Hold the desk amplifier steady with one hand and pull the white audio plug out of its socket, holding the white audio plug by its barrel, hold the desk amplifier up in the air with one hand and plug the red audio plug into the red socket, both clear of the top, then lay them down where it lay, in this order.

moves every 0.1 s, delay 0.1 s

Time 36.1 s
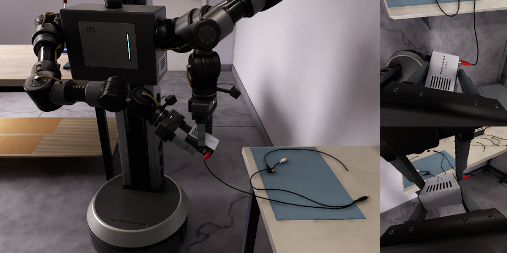C529 R508624440581551470469493405070e389592469 L513617439504600492470493405070e554517475

L500500500500500500490
L500500500500500500490
L500500500500500500490
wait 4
R499499501500500500518
hold
hold
L499499501
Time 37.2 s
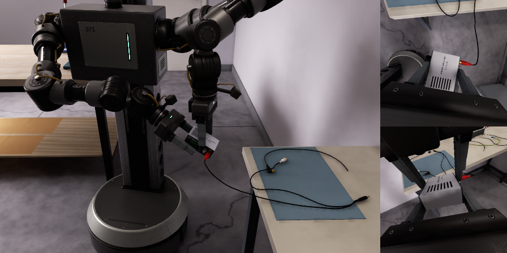C529 R508624440581551470469493405088e389592469 L513618439504600492470493405070e554517475

R497498500 L502500500
R493495502 L508503497
R485491505 L518508494
R476486509 L530514491
R469480512 L537515489499501499500
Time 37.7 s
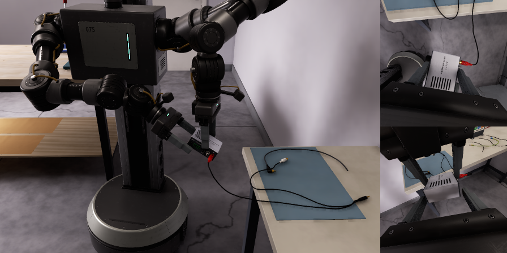C529 R504621442581551470469493405088e383591468 L519620437504600492470494405070e558521477

R464477513 L540511491498504498500
R463477513 L537506493497508497500
R465478513 L532502495496512495500
R472482511 L530500496495515493500
R481488507500500500500 L532499496495517493500e518512519
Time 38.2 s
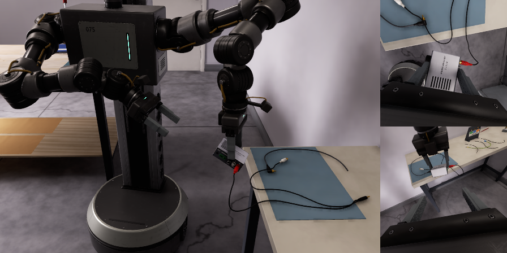C529 R486610449581551470469493405088e367586465 L538625433508599487456491410070e567527484

R490494504 L535499497495517493500
R497497502 L537500497495516493500
L537499496494516493500
R499500500 L536498496494516493500
L535498497495516493500
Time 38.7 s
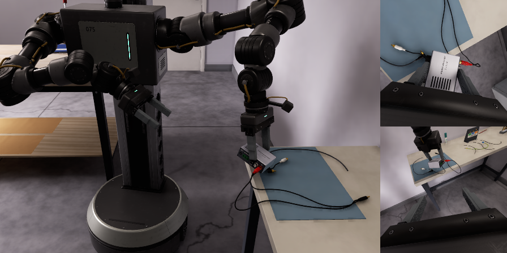C529 R482607450581551470469493405088e364585464 L557625431514595474430491429070e578537498

L534498497495515493500
L531499497495513494500
L524499497496511495500e511533521
L517499497497509496500
L516498498498508496500
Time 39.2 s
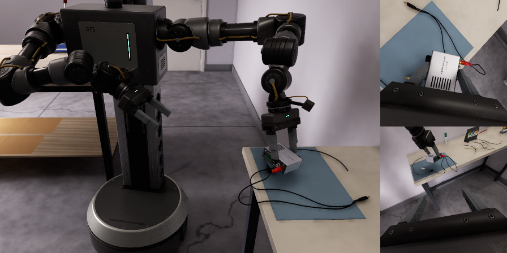C529 R482607450581551470469493405088e364585464 L573625429515591463414493449070e585552510

L517499499497509496500
L520500498496513495500
L524503498495514495500
L525512498496511496500
L522521498497507497500
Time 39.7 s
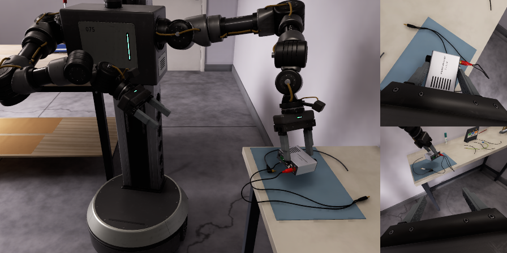C529 R482607450581551470469493405088e364585464 L583627428514588454405499468070e585543516

L512529499
L504530500499501499500
L500523500
L500514501
L499507501
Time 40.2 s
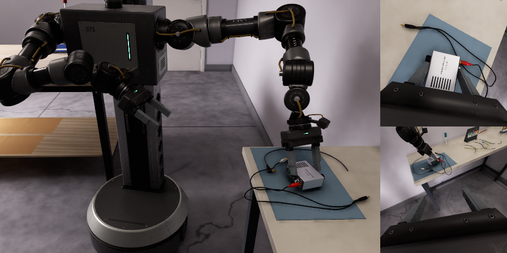C529 R482607450581551470469493405088e364585464 L588640427514586452404500472070e586549514

L499504500
hold
hold
hold
hold
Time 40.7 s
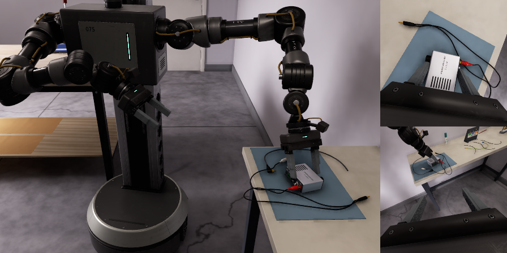C529 R482607450581551470469493405088e364585464 L588642427514587452404501472070e586550514

R500500500
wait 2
L499501500500500500523
hold
R500500500
hold
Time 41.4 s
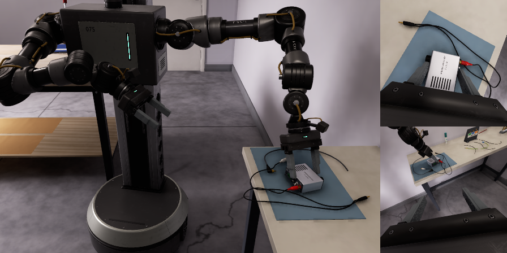C529 R482607450581551470469493405088e364585464 L588642427514587452404501472085e586550514

R500500500
hold
L500497501
L499491505
L497481510
L494468516
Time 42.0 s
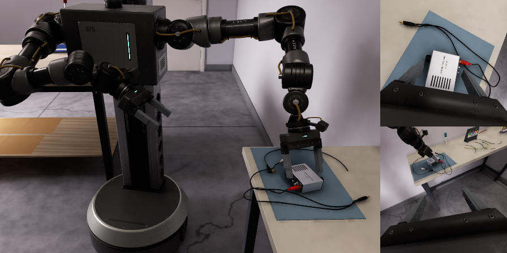C529 R482608450581551470469493405088e365585464 L588640429514587452404501472093e586546515

L493457519
L494452519
L495456515
L497468509
L499481505
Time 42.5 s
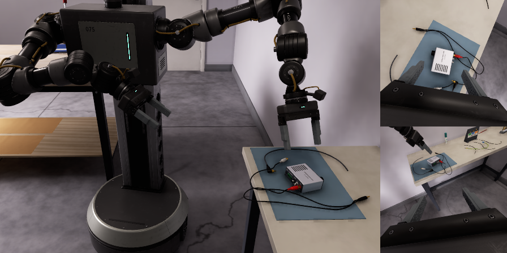C529 R482607450581551470469493405088e365585464 L585618437515586452404501472093e581526525

hold
hold
L500500500
hold
hold
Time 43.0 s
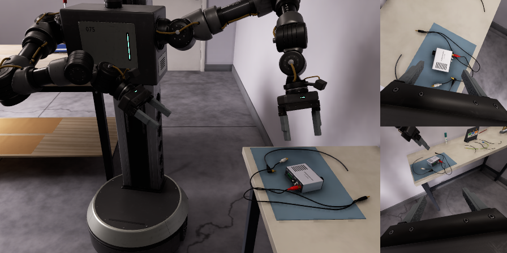C529 R482607450581551470469493405088e365585464 L585615438514587452404501472093e581525526

hold
hold
hold
hold
hold
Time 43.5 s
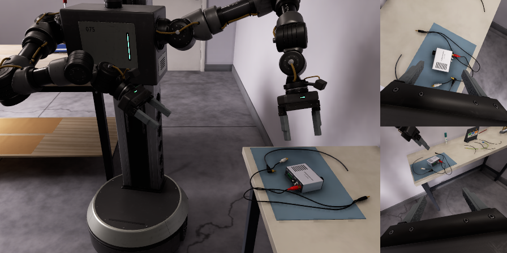C529 R482607450581551470469493405088e365585464 L585615438514587452404501472093e581525526

done
